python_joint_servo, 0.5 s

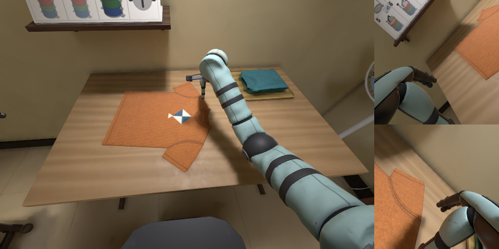R joints 63 12 -9 74 38 -106 62, 680 -129 871, 0 0 -100, 99 -12 0, 81, tips 13 -10 103, 18 89 104, 3 90 105. L joints -18 84 58 131 117 -100 63, 374 402 1038, 0 0 -100, -100 0 0, 81, tips 13 10 103, 18 -89 104, 3 -89 105. Torso joints 184. Base. Head -5 42. Camera 179 -6 1292, 59 -7 -81, -9 -100 2
right.servo_j([1.104, 0.202, -0.161, 1.286, 0.656, -1.854, 1.087])
right.gripper.move(0.081)
right.move_thumb(0.013, -0.010, 0.103)
right.move_index(0.018, 0.089, 0.104)
right.move_middle(0.003, 0.090, 0.105)
left.servo_j([-0.311, 1.473, 1.008, 2.278, 2.049, -1.740, 1.104])
left.gripper.move(0.081)
left.move_thumb(0.013, 0.010, 0.103)
left.move_index(0.018, -0.089, 0.104)
left.move_middle(0.003, -0.089, 0.105)
torso.move(0.184)
base.move(0.000, 0.000, 0.000)
head.move(-0.088, 0.733)

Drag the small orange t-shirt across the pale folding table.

right.servo_j([1.095, 0.203, -0.170, 1.279, 0.648, -1.833, 1.083])
right.gripper.move(0.064)
right.move_thumb(0.013, -0.001, 0.104)
right.move_index(0.018, 0.075, 0.105)
right.move_middle(0.003, 0.075, 0.105)
left.servo_j([-0.002, 1.529, 0.555, 2.253, 1.855, -1.617, 1.142])
left.gripper.move(0.064)
left.move_thumb(0.013, 0.001, 0.104)
left.move_index(0.018, -0.075, 0.105)
left.move_middle(0.003, -0.076, 0.105)
